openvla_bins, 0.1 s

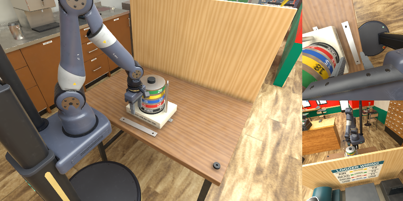R -75 40 919, 0 77 63, -54 53 -65, 48. Base. Camera 758, -1 -77 -63

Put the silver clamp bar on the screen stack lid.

128 143 141 128 128 128 111 128 128 128
